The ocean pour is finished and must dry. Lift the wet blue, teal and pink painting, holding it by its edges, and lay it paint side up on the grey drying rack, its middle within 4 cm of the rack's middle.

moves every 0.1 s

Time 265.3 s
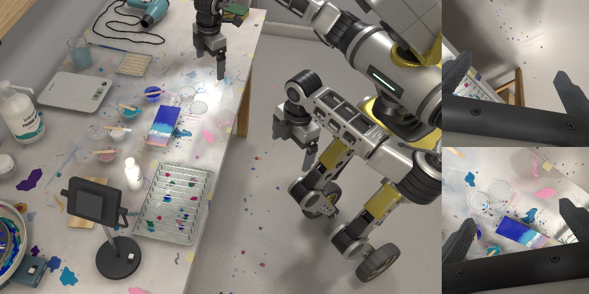C551 R494705497500600500552500415110e534665554 L545705413500600500552500415110e596661364

hold
R499500500500501500500
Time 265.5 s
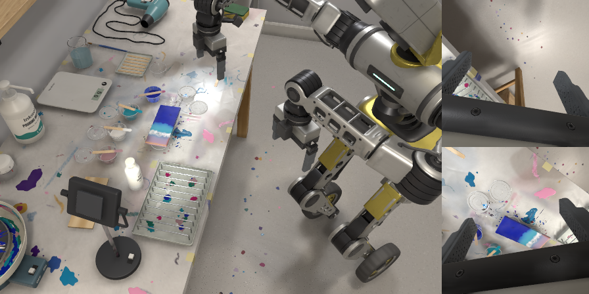C551 R494705497500600500552500415110e534665554 L545705413500600500552500415110e596661364

R498501502498505501500
R494503505495512501500
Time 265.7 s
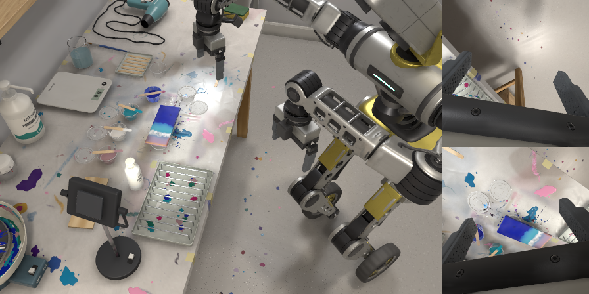C551 R493706497499600498547498412110e535666555 L545705413500600500552500415110e596661364

R491505508491520502500e510505513
R487507509487527502500e515507518
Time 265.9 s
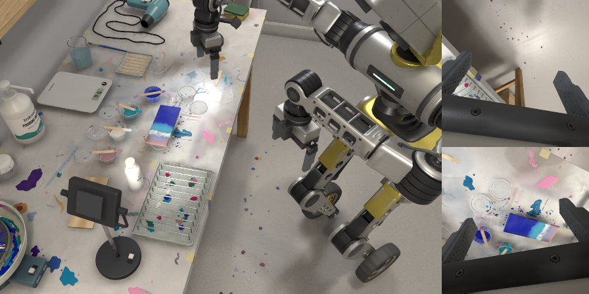C551 R490707499497599490532492405110e537667558 L545705413500600500552500415110e596661364

R485509510484533501500e517512520
R483512510480538499500e518518520
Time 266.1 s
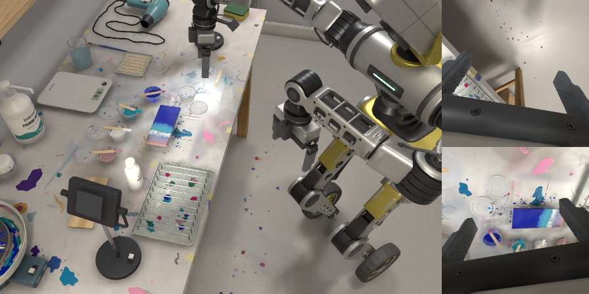C551 R487709501492597479506479402110e540669562 L545705413500600500552500415110e596661364

R481515507477541497500e520523520
R481516502474541494500e518528517
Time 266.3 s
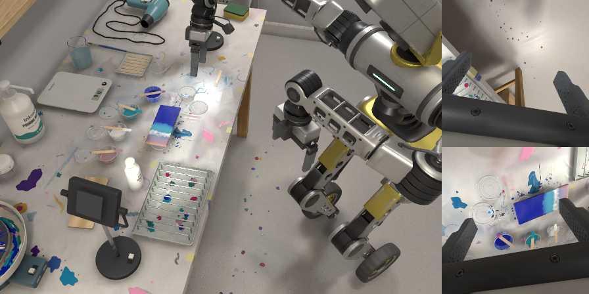C551 R484712502488594468483466407110e544674566 L545705413500600500552500415110e596661364

R481517497472540492500e517531513
R482517492471538489500e513535509 Le500500500
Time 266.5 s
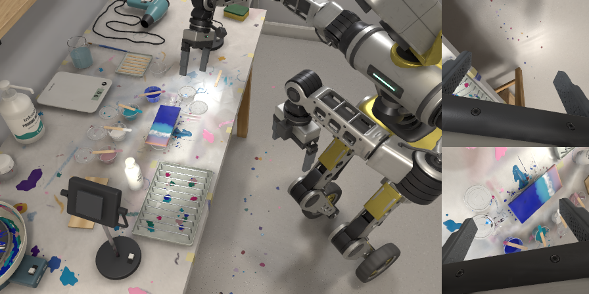C551 R479716502480585451449448432110e548680569 L545705413500600500552500415110e596661364

R484516486471534487500e511537505
R485514479470531486500e507538500
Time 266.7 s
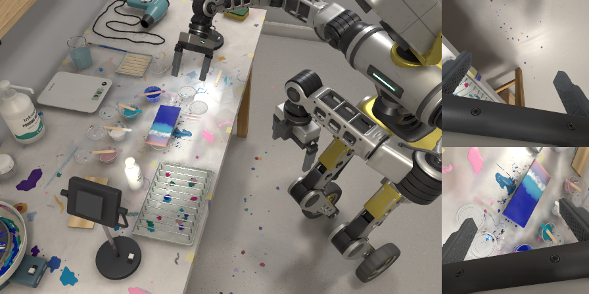C551 R475719498474574438430442460110e550688570 L545705413500600500552500415110e596661364

R488513478474525486500e504532497
R491508479478519488500e501525495
